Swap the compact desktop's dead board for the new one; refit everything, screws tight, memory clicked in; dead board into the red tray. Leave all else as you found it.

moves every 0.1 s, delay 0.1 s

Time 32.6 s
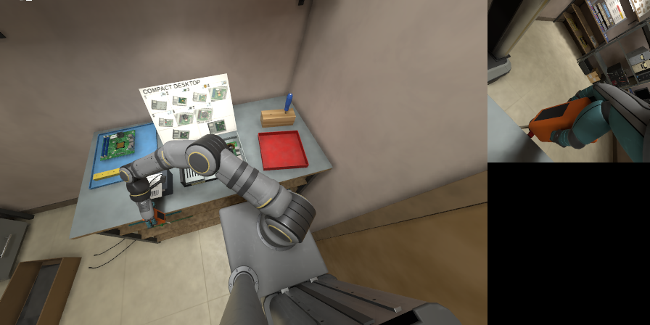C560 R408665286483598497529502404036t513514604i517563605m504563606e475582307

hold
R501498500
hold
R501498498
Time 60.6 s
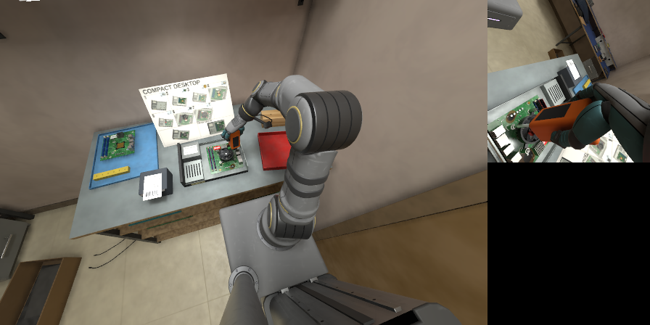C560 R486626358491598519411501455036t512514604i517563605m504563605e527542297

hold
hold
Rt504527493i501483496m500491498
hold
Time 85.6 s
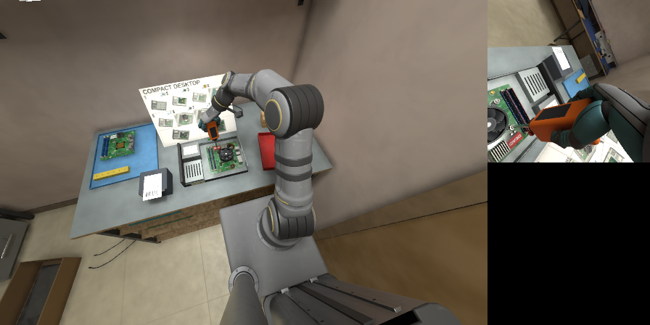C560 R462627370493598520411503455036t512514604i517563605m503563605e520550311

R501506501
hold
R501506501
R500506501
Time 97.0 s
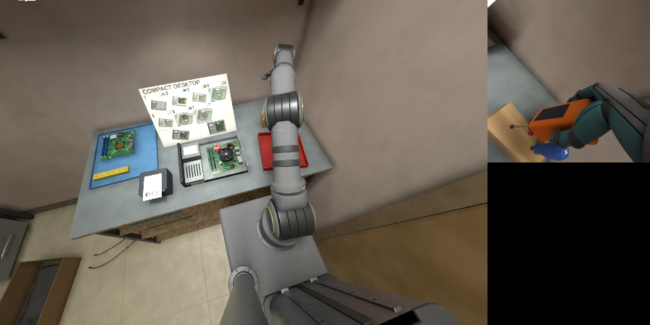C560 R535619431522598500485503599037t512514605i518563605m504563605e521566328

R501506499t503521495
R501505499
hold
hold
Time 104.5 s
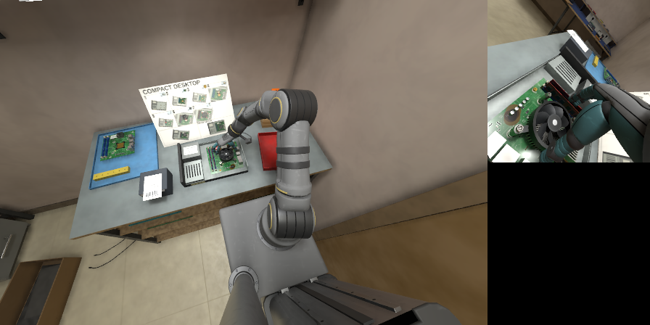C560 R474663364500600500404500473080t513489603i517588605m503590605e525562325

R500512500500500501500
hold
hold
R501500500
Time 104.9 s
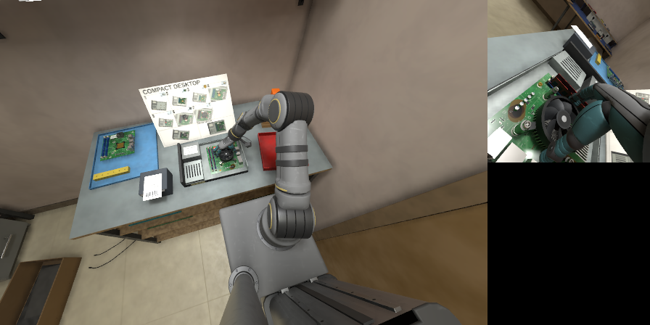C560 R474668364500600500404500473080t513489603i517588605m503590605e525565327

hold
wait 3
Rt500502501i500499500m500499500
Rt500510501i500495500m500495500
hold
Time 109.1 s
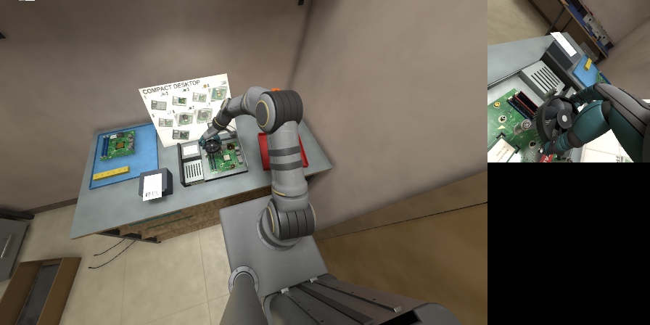C560 R456653367500600500404500473070t513499605i518582606m503580605e517561323

R441496509
R441497510
R444498509
R459504506t500533498
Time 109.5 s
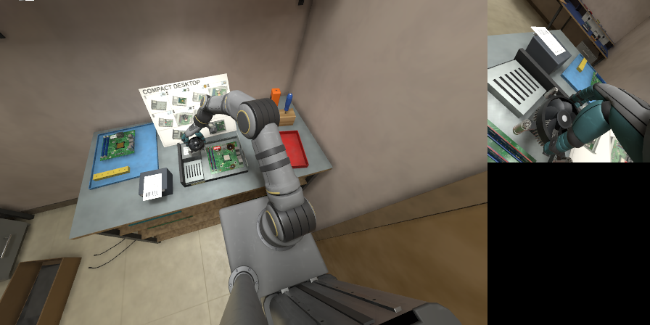C560 R436653370500600500404500472070t513499605i518582606m503580605e506569326

R477510504
R492510502
hold
hold
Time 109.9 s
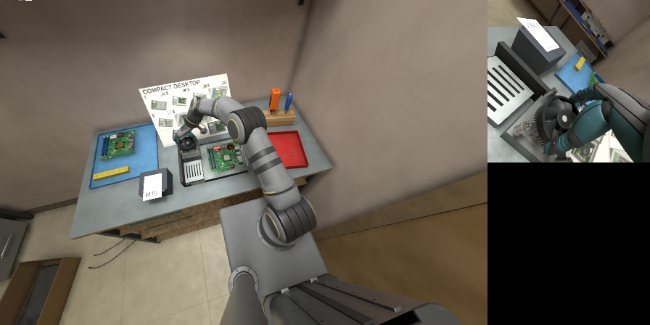C560 R428655371500600500404500472070t512499605i518582606m503580605e499577327

hold
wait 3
R502498500
hold
hold
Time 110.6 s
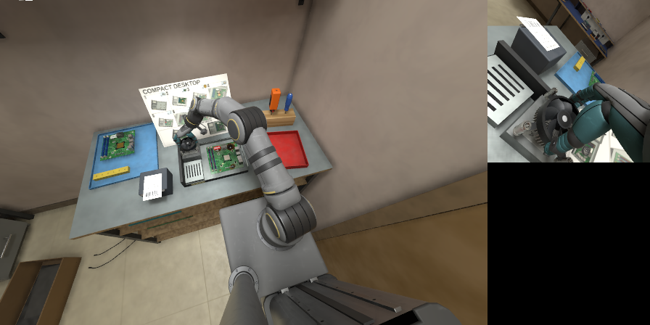C560 R428656371500600500404500472070t512499605i518582606m503580605e499577327

hold
R501506501499503501500
R501512501499505501500t502533498m500485499
R502513501499505501500
hold
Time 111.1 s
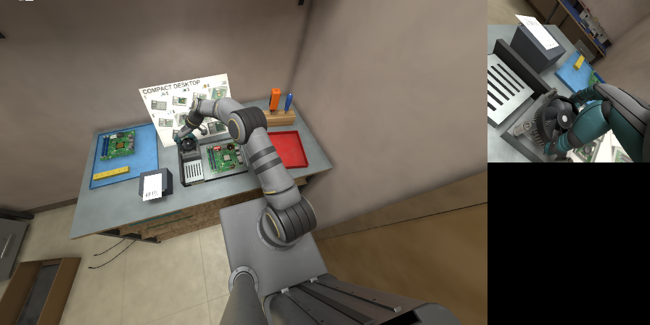C560 R428657371499600499403499475070t512499605i518582606m503580605e500578328

hold
hold
hold
R500500499
R500502499
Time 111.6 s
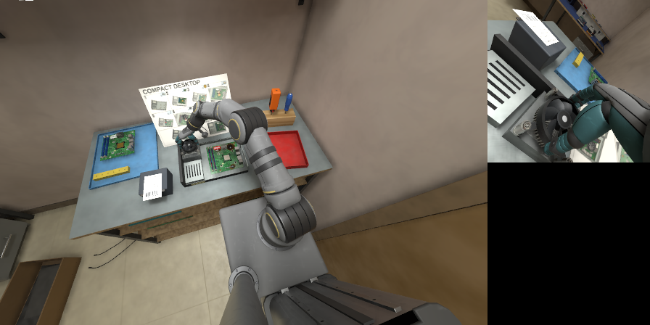C560 R428660371499600499403498477070t512499605i518582606m502580605e500578328

R500504499
R500505499
hold
hold
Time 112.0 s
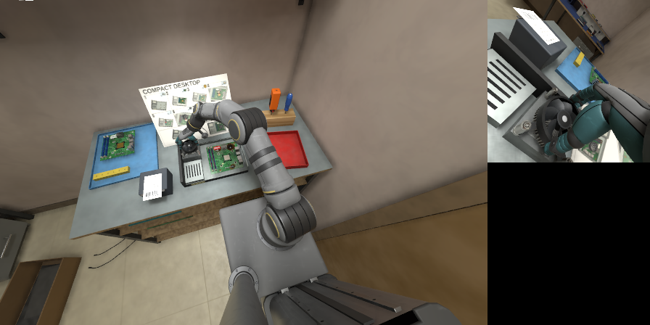C560 R428661371499600499403498477070t512498605i518582606m502579605e500579328

R501499500
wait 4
Rt501519501i500489502m501492500
Rt500502500i500499500m500499500
Rt500499500i500501500m500501500
Rt500499500i500501500m500501500
Rt500499500i500501500m500502500
Rt500499500m500503500
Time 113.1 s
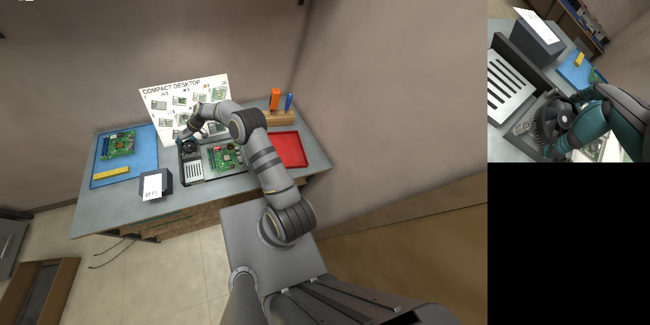C560 R428661371499600499403498477075t512495605i518585606m502582605e500579328

Rt500495499i500501500m500509500
Rt500494499i500503499m501508500
Ri500505499m501505500
hold
hold
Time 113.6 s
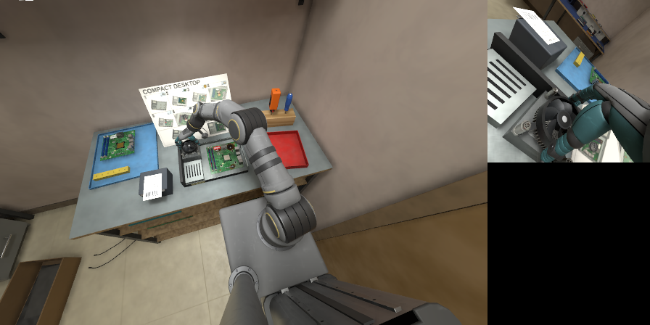C560 R428661371499600499403498477080t512490603i518587605m503590605e500579328

R500500500i500501500
hold
hold
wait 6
R503487500500502500500t500510501i500495501m500495500
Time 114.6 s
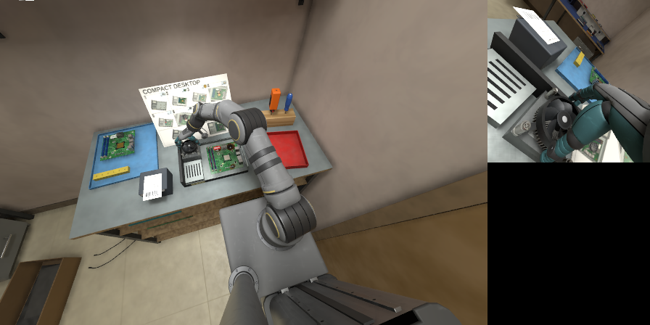C560 R428661371499600499403498477080t512489603i518589604m503590605e500579328

R505475501500504500500t500515501i500490501m500489500
R511459502500510500500t500516501i500488501m500488500
R516450503500516500500t500513500i500488500m500488500
R521444505500520500500t500506500i500489500m500488500
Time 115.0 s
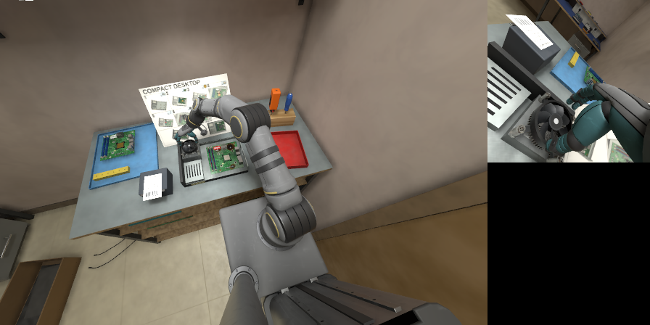C560 R430652371499600499401498484062t513504604i518578606m503579605e501574326

R523442505500522500500i500501500m500497500
R523442505500523500500t501514499i500494500m500496500
R523442505499523500500t500503500i500498500m500498500
R523442505499523499500m500496500
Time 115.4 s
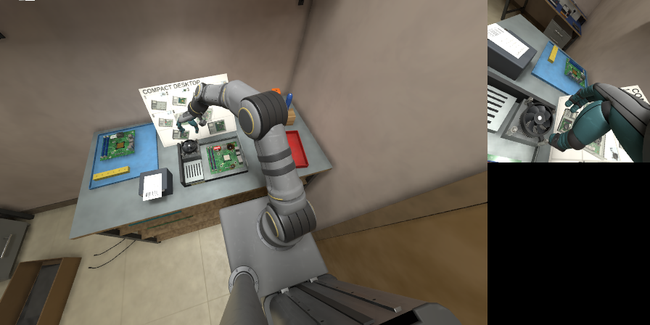C560 R437633373498600500400498510045t513513604i518571606m503572605e507559318

R523442505499523499500t500501500i500498500m500498500
R523441505500523499500t500498500m500498500
R522443505500522500500t500498500
R519451504500519500500
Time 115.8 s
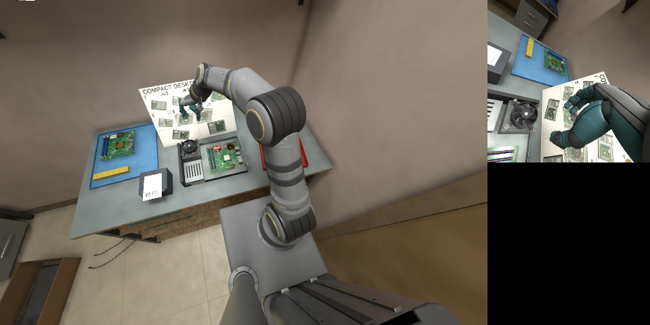C560 R444614375499600500407499536042t513513604i518568606m503568606e512549307

R515462503500515500500
R510477502
R505488502
R502496501500502500500
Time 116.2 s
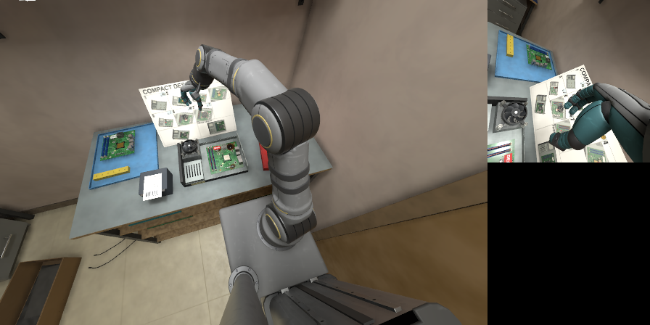C560 R449602376499600500414499550044t513511604i518568606m503568606e514545300

hold
hold
hold
R501501501
R501505501e498505500
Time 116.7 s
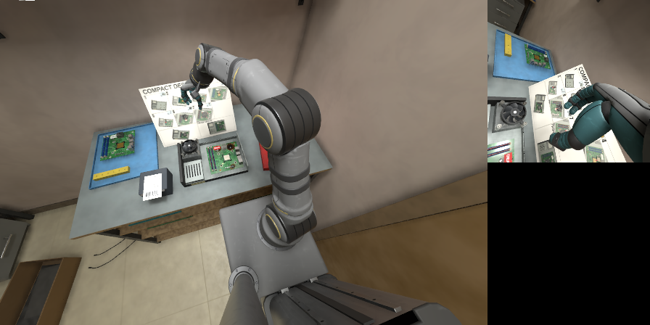C560 R449601376499600500414499551044t513511604i518568606m503568606e514544299

R501511501e498511500
R500517500e499519500
R501523500e500524500
R501529500e500527501
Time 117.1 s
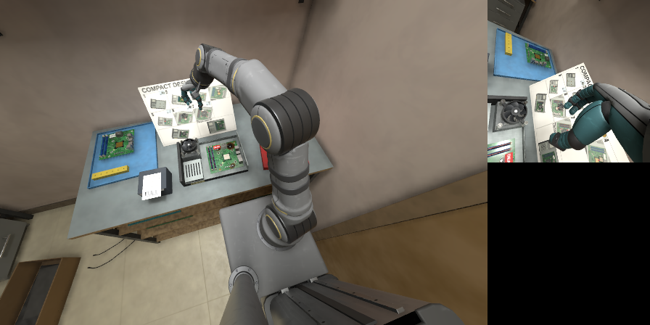C560 R449603376499600500414499551044t513511604i518568606m503568606e514545299

R501533501e499528501
R501531501e499528501
R500530501e499528501
R500528500e500527500
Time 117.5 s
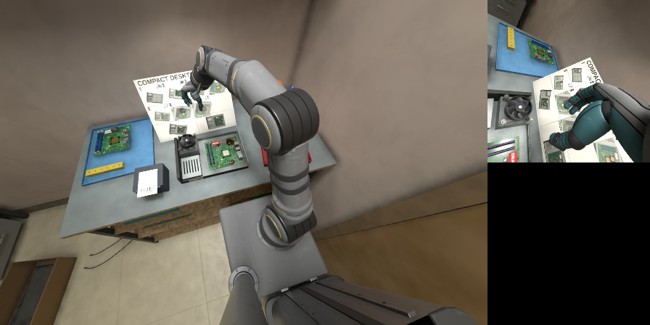C560 R450606375499600500415499553044t513511604i518568606m503568606e513548297

R500526500e500527500
R501526500e500527500
R501526500e500527500
R501526500e500527500
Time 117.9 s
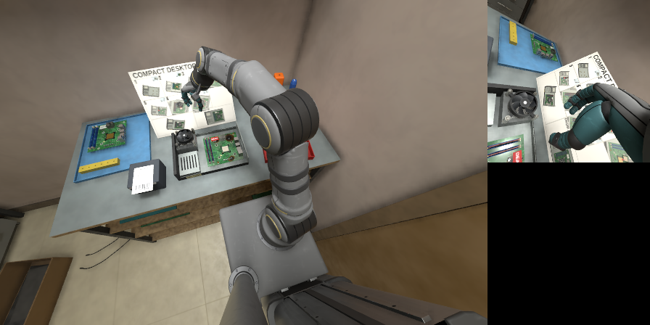C559 R452610375499600500415499552044t513511604i518568606m503568606e516551297

R501526501e500527501
R501527501e500527501
R501526501e500527501
R501527500e500527500
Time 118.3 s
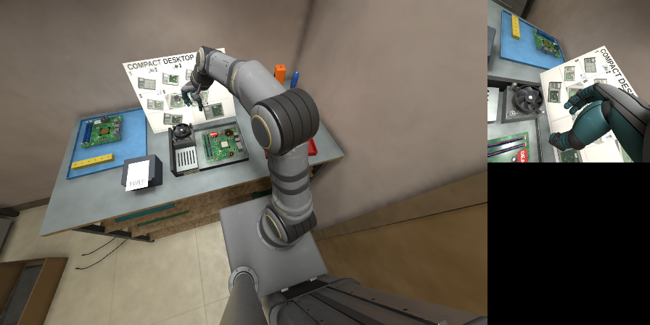C560 R453607376499600500415499553044t513511604i518568606m503568606e516549298

R500526500e500527500
R500526500e500527500
R500526500e500527500
R501526500e500527500
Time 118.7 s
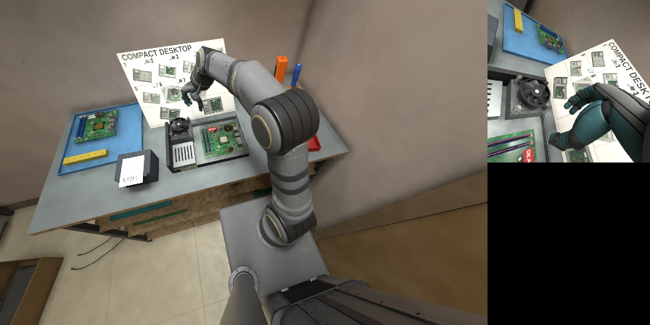C560 R450612374499600500415499553044t513511604i518568606m503568606e514553295

R501526500e500527500
R501523501e500527500
R501518501e500524500
R501511501e500517500
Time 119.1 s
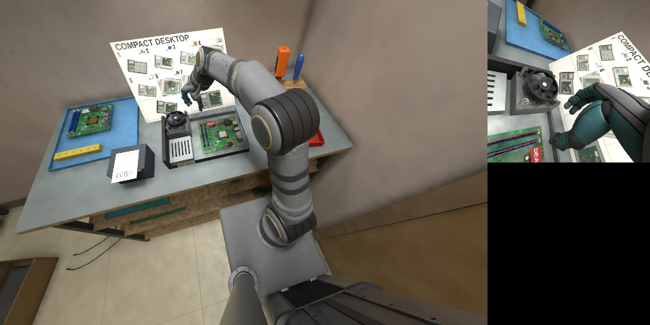C560 R454607375499600500415499553044t513511604i518568606m503568606e517549296

hold
hold
hold
hold
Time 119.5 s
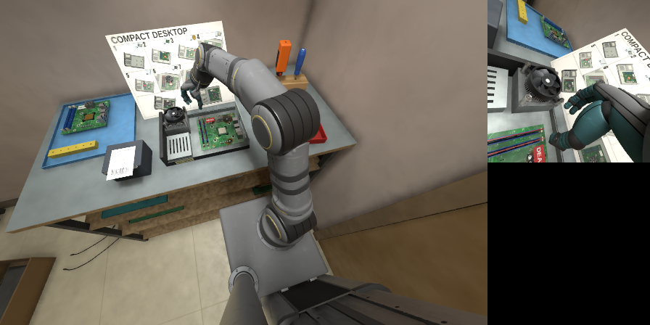C560 R454604378499600500415499552044t513511604i518568606m503568606e518547300

R504502501500504500500
R509504502500508500500
R514507503500514500500
R517509504500518500500
R520511505500520499500
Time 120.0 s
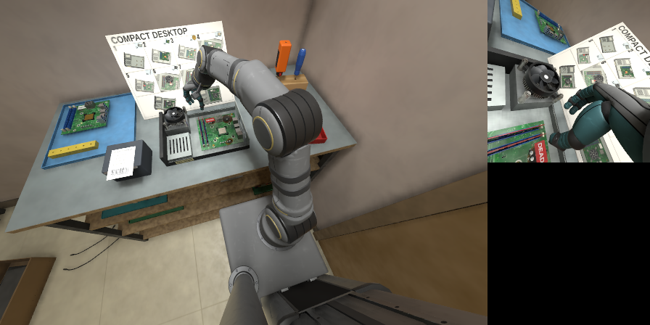C560 R456605379499600500419499558044t513511604i518568606m503568606e519547299

R520511505500521499500
R521511505500521500500
R520510505500521500500
R520511505499521500500
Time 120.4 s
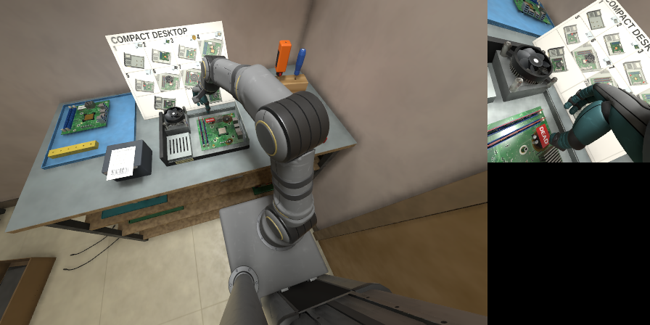C560 R463609380499600501435499576044t513511604i518568606m503568606e520545295

R521511505499521499500
R521511505500521499500
R520510505500521499500
R517508505500518500500
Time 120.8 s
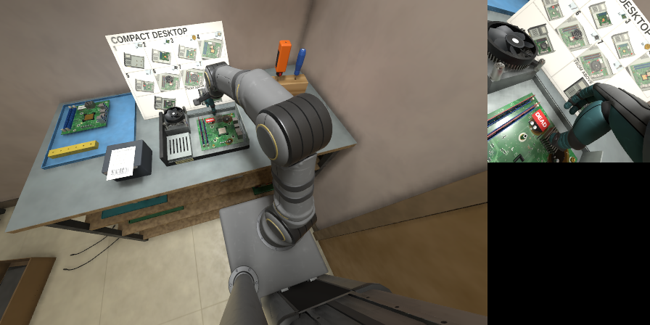C560 R470613382500600500455500589044t513511604i518568606m503568606e520545293

R514507504500514500500
R509505502500509500500
hold
hold
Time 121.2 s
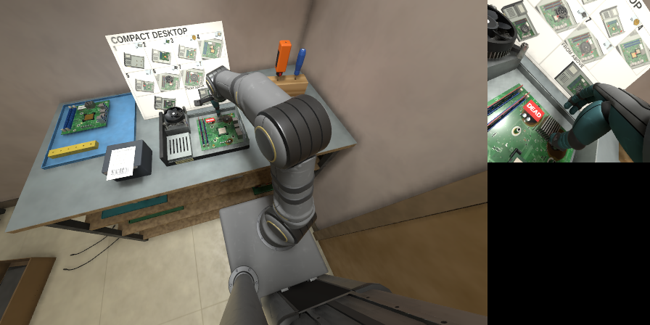C560 R474615383500600500472500596044t513511604i518568606m503568606e519545293

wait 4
R500500501
hold
hold
R500500500
hold
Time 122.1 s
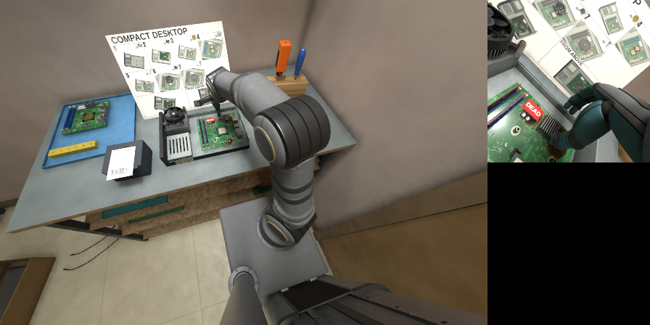C560 R475616383500600500473500596044t513511604i518568606m503568606e519545293

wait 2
R501506500
R501512500
R500519500
R500522501500499500500
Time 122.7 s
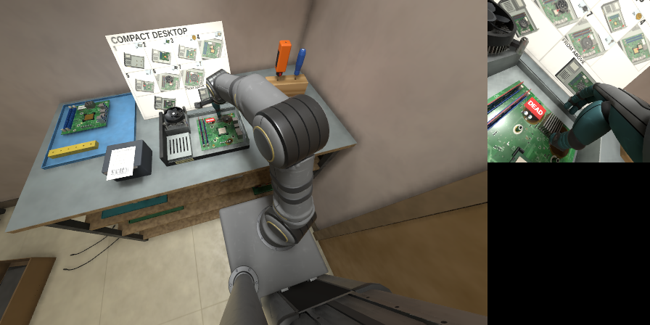C560 R475618383500600500473500596044t513511604i518568606m503568606e519545293

R500521500
R500517500
R500511500
hold
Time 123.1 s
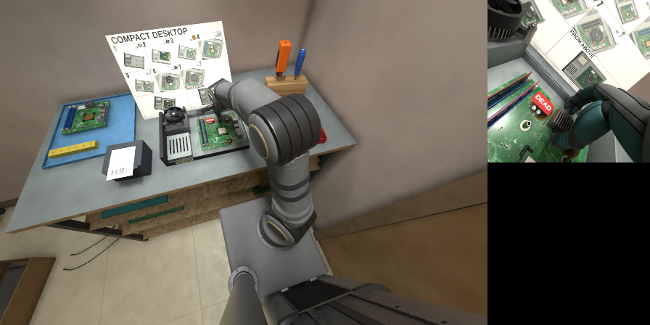C560 R474625383500600500473500596044t513511604i518568606m503568606e517546295

hold
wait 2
Rt500505500i500495500m500495500
hold
Ri500495500m500495500
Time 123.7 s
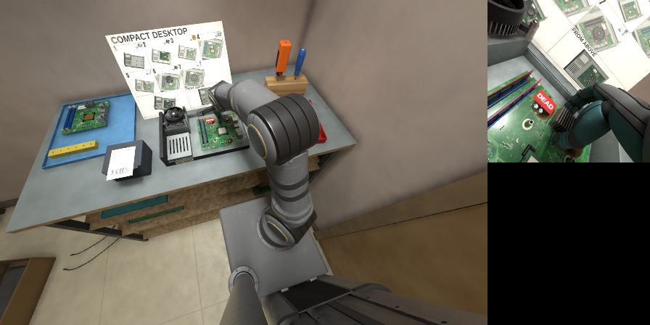C560 R474626383500600500473500596043t513512604i518567606m503567606e517546295

Rt500504500i500494500m500494500
Rt500504500i500494500m500494500
Ri500494500m500494500
Rt500504500i500493500m500494500
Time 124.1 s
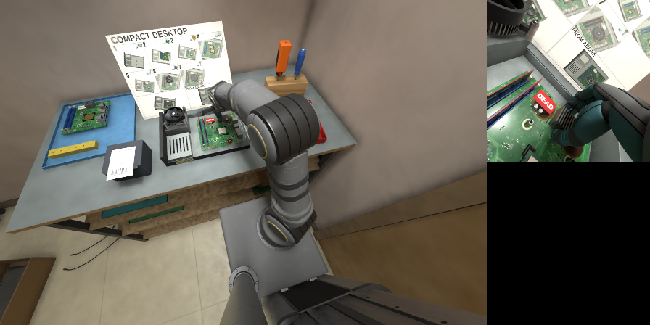C560 R474626383500600500473500596030t513517604i518560606m504560606e517546295

Rt500504500i500493500m500494500
Rt500504499i500495499m500498499
Rt501516496i499490496m500495497
R501500500t502526491i499483493m500492496
Rt503529489i499481492m500490496
Rt503529489i500480492m500490496
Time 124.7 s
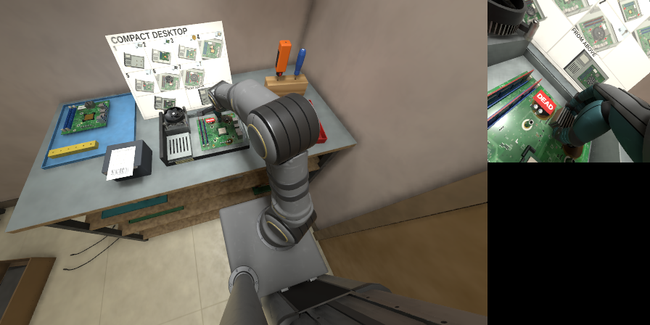C560 R474626383500600500473500596022t513520604i517555605m503556605e517546295

hold
hold
hold
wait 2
R500496501496500500500
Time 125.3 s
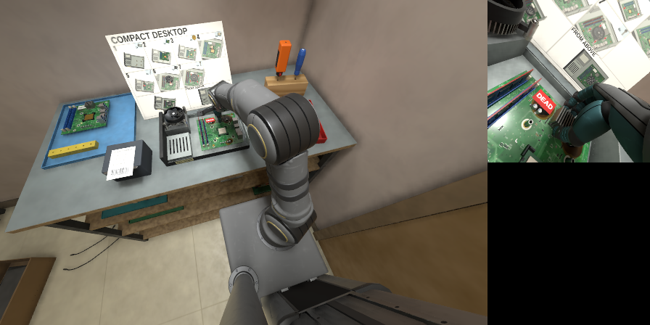C560 R475626383500600500473500596022t513520604i520555605m503555605e517546295

R500494502492500500500
R500494502492500501500
hold
R501497500
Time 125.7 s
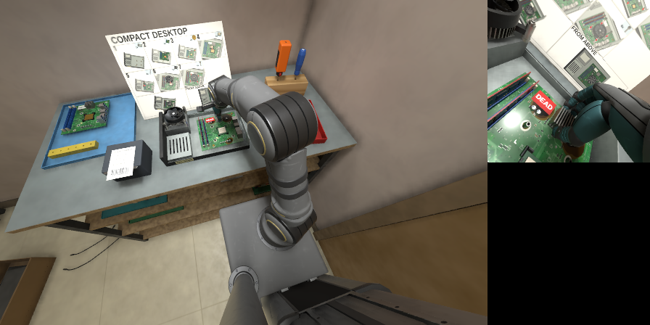C560 R474625383500600493473507596022t513520604i520554605m503555605e516547297

hold
hold
R501494500
R501491500499499500500
R501487500
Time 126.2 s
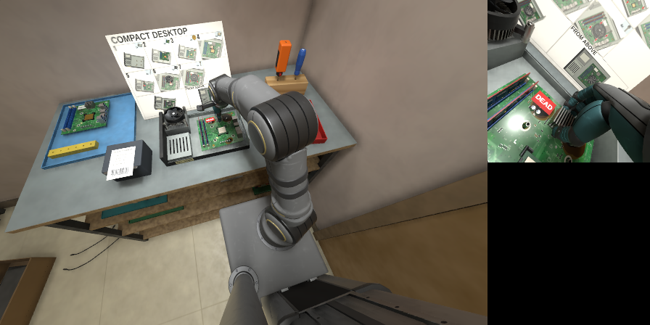C560 R475624383500600492473507596022t514520604i520554605m503555604e517547297

R501487500
hold
R501495499
hold
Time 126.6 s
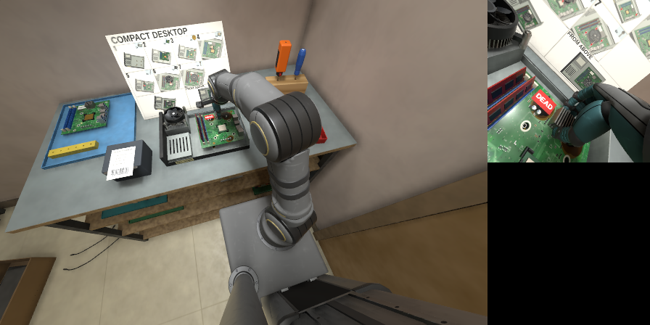C560 R475621383500600492472507596022t513519604i521554605m503555604e518546296

hold
hold
hold
hold
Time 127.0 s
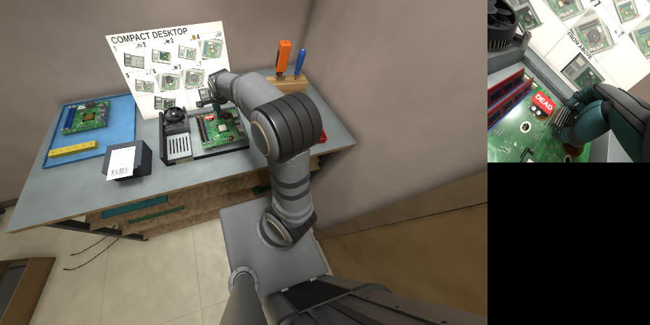C560 R475620383500600492472508596022t513519604i521554605m503555604e518546296

hold
R501487501
R501474501t504530488m501491497
R503458501
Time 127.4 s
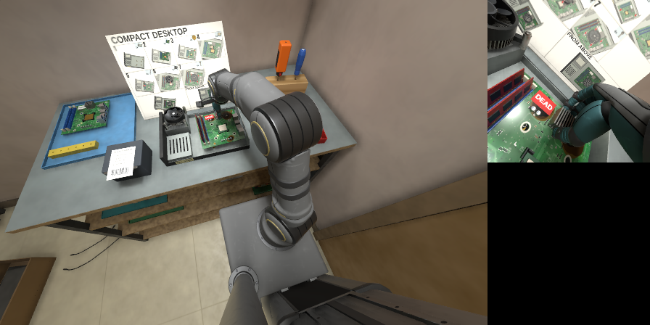C560 R475620383500600492472508596022t513519604i521553605m503555604e518546296

R507448501499501500500
R514444502499502500500
R519443503499503500500
R523444504499503500500
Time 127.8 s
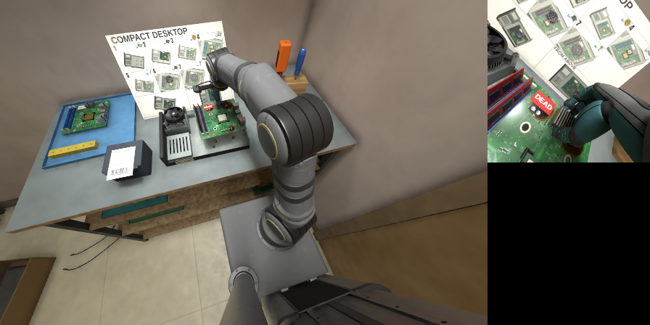C560 R477605383499600492473508596022t513519604i521553605m504555605e521544293

R525445504499503500500
R528447504499503500500
R531449505499504500500
R538456506499504499500t505530488i496480492m500492498
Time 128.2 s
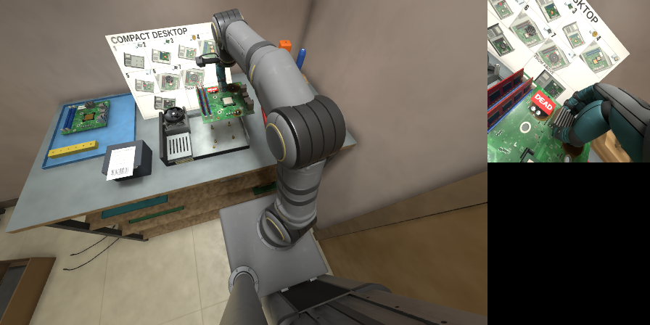C560 R484587385499600492476508597022t513519604i521553605m504555605e523544291

R545465507499504499500
R552477507499504500500
R556487508499504500500t504531488i498481493
R557499508499503500500
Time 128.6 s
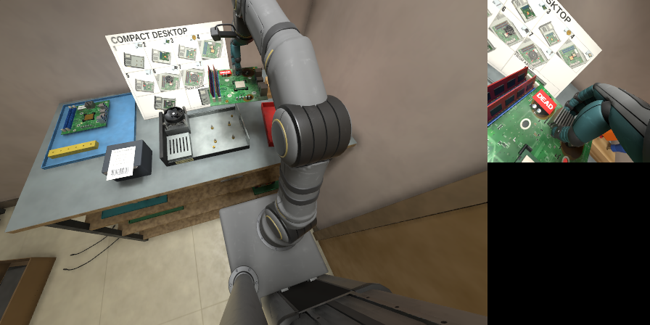C560 R498574387499600491481508598022t515519605i518554605m504554605e526543292

R557508508499503500500
R554518508499504500500
R551526507499504500500
R546534506499504500500
